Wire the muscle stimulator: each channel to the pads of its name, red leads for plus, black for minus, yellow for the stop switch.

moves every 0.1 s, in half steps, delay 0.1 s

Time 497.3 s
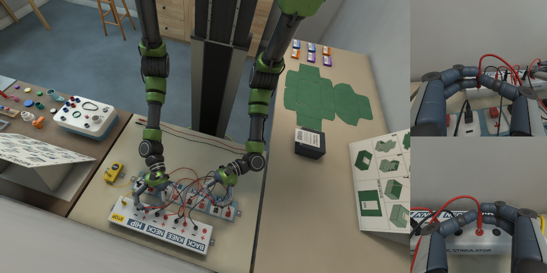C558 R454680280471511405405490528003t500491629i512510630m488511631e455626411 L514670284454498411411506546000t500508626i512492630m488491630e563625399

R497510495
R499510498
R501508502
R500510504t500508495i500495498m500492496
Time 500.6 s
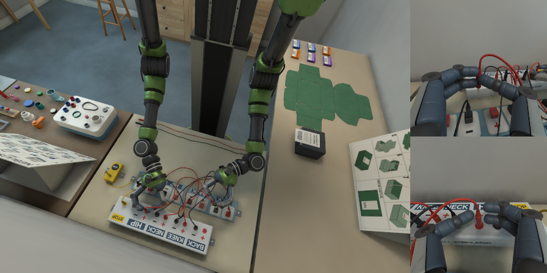C558 R453683280477526406403495523014t500484629i512515630m488515630e455626411 L514670284454498411411506546000t500508626i512492630m488491630e563625399

hold
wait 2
R502500503t500504500i500496500m500496500
Rt500505500i500495500m500495500
Ri500495500
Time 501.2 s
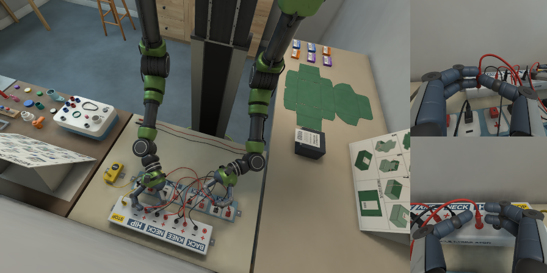C558 R453683280478527406402496522017t500483629i512516631m488516630e455626412 L514670284454498411411506546000t500508626i512492630m488491630e563625399

Rt500505500i500495500m500495500
Rt500505500i500495500m500495500
Rt500502500i500495500m500495500
Rt500499500i500495500m500501500
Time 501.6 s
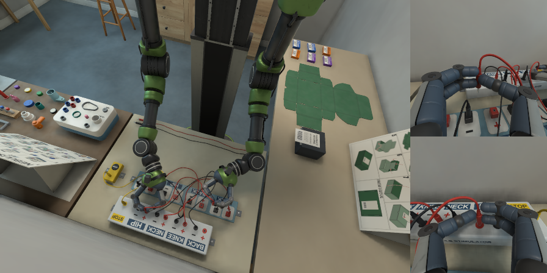C558 R453683280478527406402496522007t500488629i512511631m488511631e455626412 L514670284454498411411506546000t500508626i512492630m488491630e563625399

Rt500505497i500497498m500496498
Rt500514491i500491494m500490494
Rt500521484i500486490m500484490
Rt500516489i500489493m500487493
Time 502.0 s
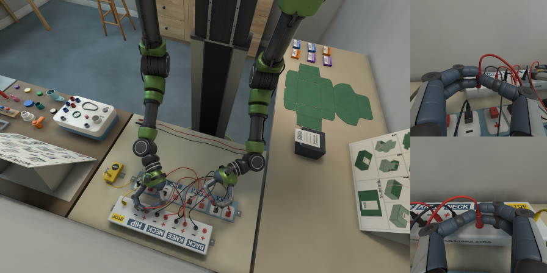C558 R453683280478527406402496522002t500489629i512508631m488510631e455626412 L514670284454498411411506546000t500508626i512492630m488491630e563625399

R499502503
R499506503
R499512503t500514490i500488493m500486492
R499518506t500516488i500487491m500485490
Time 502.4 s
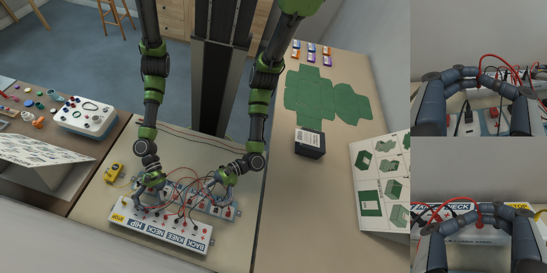C558 R453683280478527406402496522000t500491627i512508630m488510631e455626412 L514670284454498411411506546000t500508626i512492630m488491630e563625399

R500524507t500518486i500485490m500483489
R498528508m500482489
R498528508t500518486
hold
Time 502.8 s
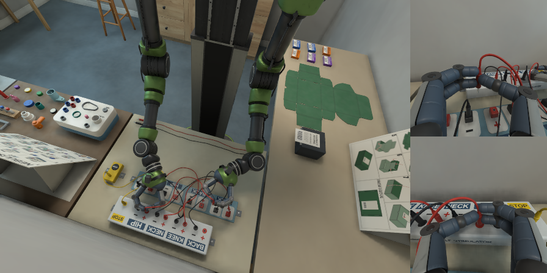C558 R454684280478526406402496522000t500492626i512508630m488510631e455626411 L515670285454498411411506546000t500508626i512492630m488491630e563625399

R499516506
R499506506t500517488
R499502506t500511493i500490493m500488492
R499500503t500499500i500500498m500498497
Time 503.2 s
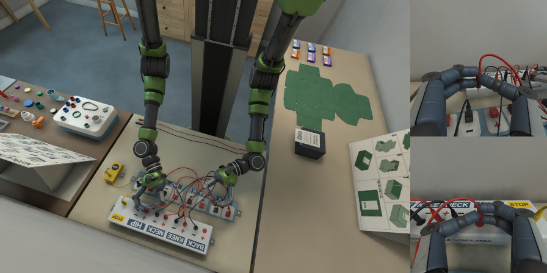C558 R454685280478526406402496522000t500493625i512508630m488510631e455626410 L515670284454498411411506546000t500508626i512492630m488491630e563625399

Rt500490504i500508500m500506499
Rt500489504i500509500m500507499
Rt500490504i500509501m500507500
Rt500495502i500504501m500503501
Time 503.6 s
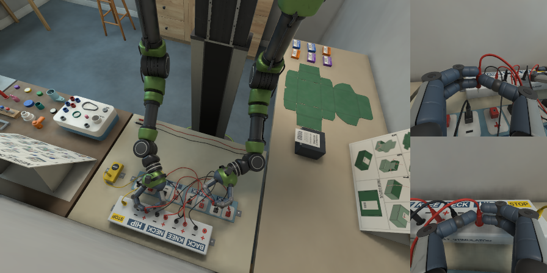C558 R453685280478527406402496522007t500488627i512511630m488512630e455626411 L514670284454498411411506546000t500508626i512492630m488491630e563625399

Rt500499501
Rt500501500
Ri500499500
R499498503 L499498503
R501490506 L488500507
R501480513 L475500513
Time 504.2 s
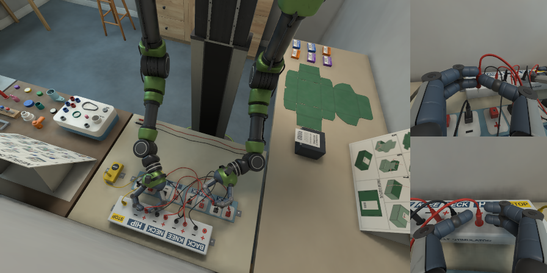C558 R453685280478527406402496522018t500482630i512517631m488517631e455626411 L514670284454498411411506546000t500508626i512492630m488491630e563625399

R505462527 L450500526
R504446540 L429498537
R491438550 L411498546
R474440556 L403498552
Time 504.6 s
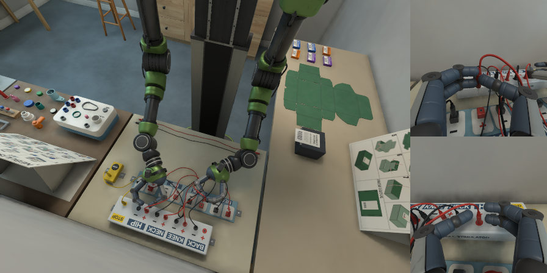C558 R454678285478527406402496522017t500482630i512516631m488517631e456626417 L505670289454498411411506545000t500508626i512492630m488491630e566624400

R453454557 L400500551
R442468555 L400504548
R445480544 L410518533
R458488531 L425534516
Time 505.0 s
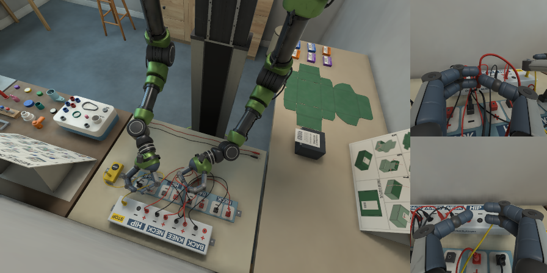C558 R446671294478527406402496521017t500482630i512516631m488517631e459625428 L488671297455498411411506545000t500508626i512492630m488491630e572624398

R477494517 L446554496
R491498508 L466566483
L482562483
L491546489
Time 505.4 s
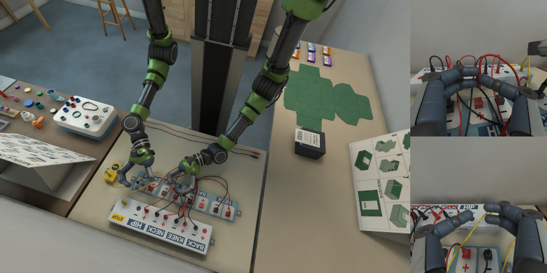C558 R442670297478527406402496522017t500482630i512516631m488517631e461624431 L480678297455497411411506545000t500508626i512492630m488491630e567626389

L497526495
hold
hold
hold
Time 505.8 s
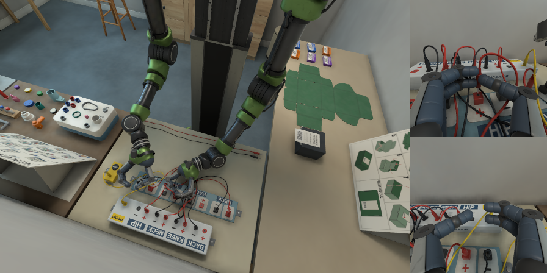C558 R442670297478527406402496522017t500482630i512516631m488517631e461624431 L478684295454497411411506545000t500508626i512492630m488491630e563626384

hold
hold
hold
R500498500
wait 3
L503502508501500502500
L505504511501500506500
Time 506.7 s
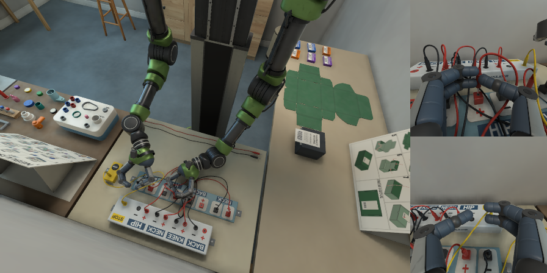C558 R442670297478527406402496522017t500482630i512516631m488517631e461625431 L478684295454498411411506546000t500508626i512492630m488491630e563626384

L504508507
L500508500
L496510493
L495510492
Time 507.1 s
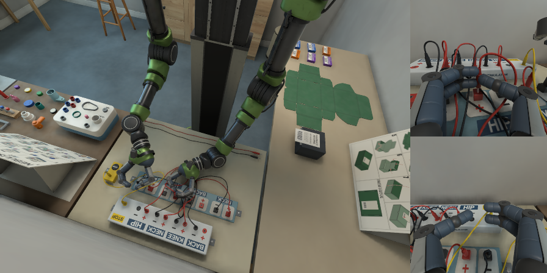C558 R442670297478527406402496522017t500482630i512516631m488517631e461625431 L479686296454497411411504546000t500508626i512492630m488491630e562626383

L498512497
L500510500
L502510503
L502510503
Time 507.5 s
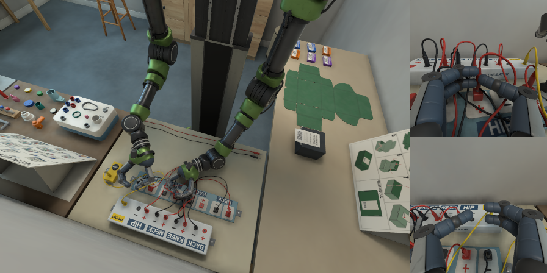C558 R442670297478527406402496522017t500482630i512516631m488517631e461624431 L478687295454497411411504546000t500508626i512492630m488491630e560626381

L502506503
hold
hold
Lt500486490i500514491m500515491
L499502503503500498500t500494497i500505496m500506496
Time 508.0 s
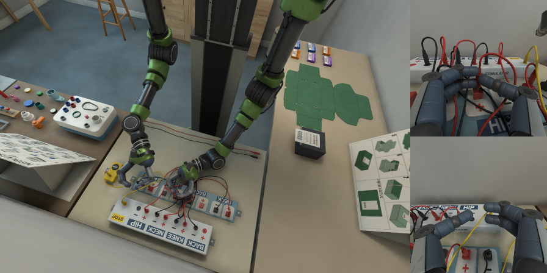C558 R442670297478527406402496522017t500482630i512516631m488517631e461624431 L478688295454497411411504546000t500508626i512492630m488491630e560626380

L498498501511500495500t500505502i500495499m500496499
L500490500518500491500t500509504i500492501m500493501
L501488497516500492500t500511504i500491501m500492501
Lt500509503
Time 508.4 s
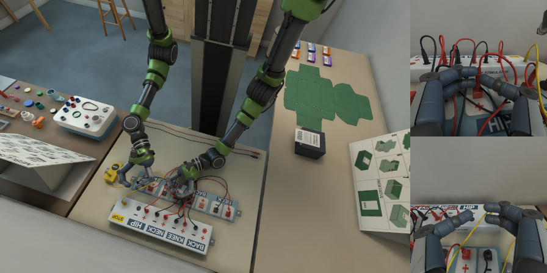C558 R442670297478527406402496522017t500482630i512516631m488517631e461625431 L478688295454501411411504546003t500509626i512490629m488489630e562626383

Lt500503501i500495501m500498501
L501498502
Lt500499500m500501500
hold
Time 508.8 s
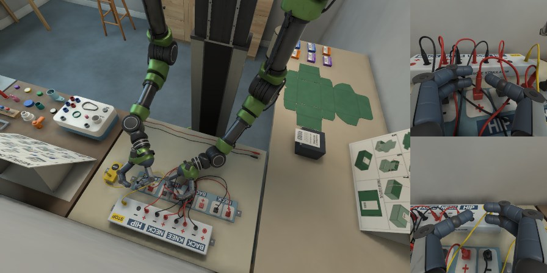C558 R442670297478527406402496522017t500482630i512516631m488517631e461625431 L478687295454507411411504546019t500518630i512482631m488483631e564626385

hold
Li500499500
L501498502i500500501
Li500501500
hold
L501498502
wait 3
L503500501t500496500i500504500m500505500
Lt500495500i500505500
Lt500495500i500505500m500505500
L500498500t500495500i500505500m500505500
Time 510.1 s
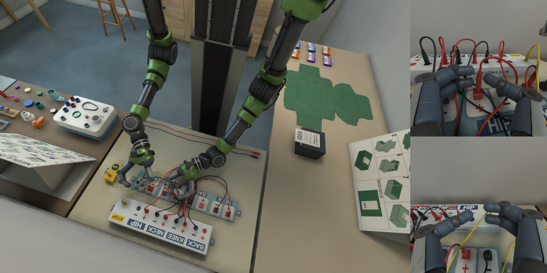C558 R442670297478527406402496522017t500482630i512516631m488517631e461625431 L478687295454507411411504546014t500516630i512485631m488486631e564626385

Lt500495500i500505500m500505500
Lt500500499i500505500m500501500
Lt500499499i500501499m500501499
Lt500494497i500503498m500505498
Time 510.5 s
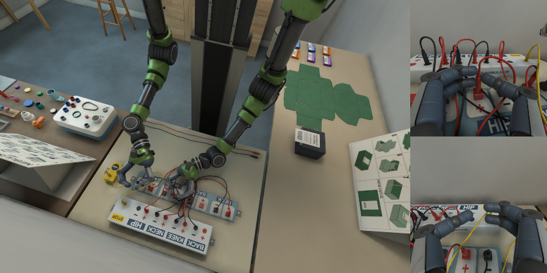C558 R442670297478527406402496522017t500482630i512516631m488517631e461625431 L478687295454507411411504546005t500512630i512490631m488490632e564626385

Lt500489494i500506496m500508496
Lt500487492i500508495m500510494
Lm500510495
L501494502
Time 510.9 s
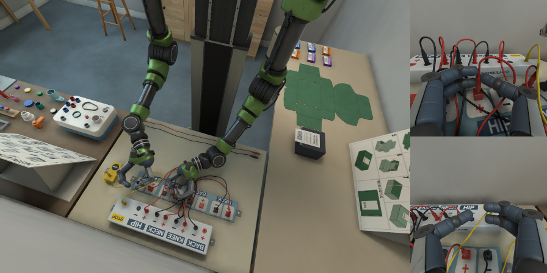C558 R442670297478527406402496522017t500482630i512516631m488517631e461625431 L478687295454507411411504546003t500511629i512491630m488490631e564626385

L501490502
L501486502
L499484503
L496488500
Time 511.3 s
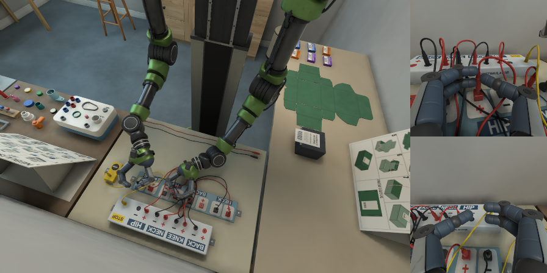C558 R442670297478527406402496522017t500482630i512516631m488517631e461625431 L478686295454507411411504546003t500510629i512491630m488490631e564626385

L489496497
L485500495
L484502493
L485504495
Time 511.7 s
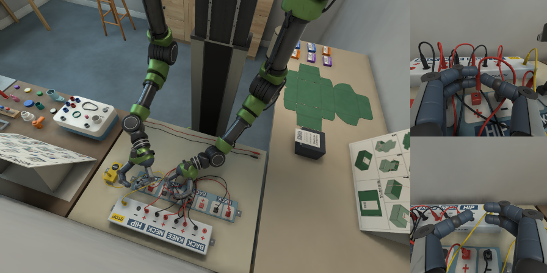C558 R442670297478527406402496522017t500482630i512516631m488517631e461625431 L477684294454507411411504546003t500510629i512491630m488490631e564626385

L489504497
L496496500
L504484502
L517482508
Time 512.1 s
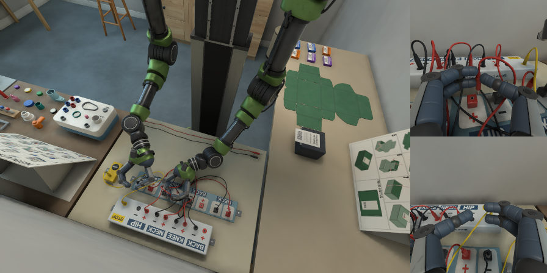C558 R442670297478527406402496522017t500482630i512516631m488517631e461625431 L475685293454507411411504546003t500510629i512491630m488490631e562626383

L527488514
L524496511
L513496506
hold
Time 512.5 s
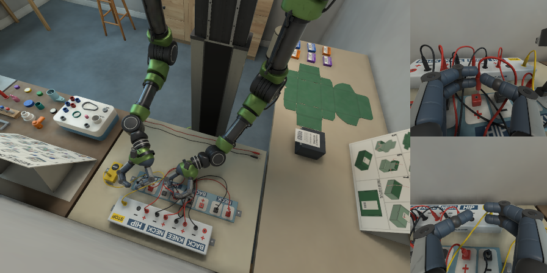C558 R442670297478527406402496522017t500482630i512516631m488517631e461625431 L478683295454507411411504546003t500510629i512491630m488490631e566626387

L501498502
hold
hold
L503502508495500496500
L502504511491500494500
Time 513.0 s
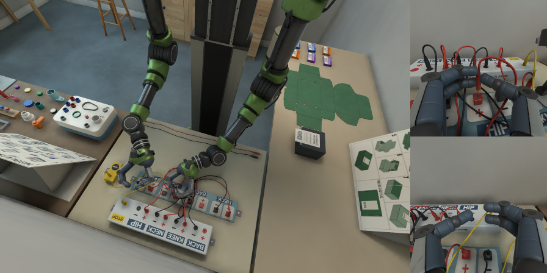C558 R442670297478527406402496522017t500482630i512516631m488517631e461625431 L478683295454507411411504546003t500510629i512491630m488490631e566626387

L503508508
L500510500
L497510495499500498500
L496510493
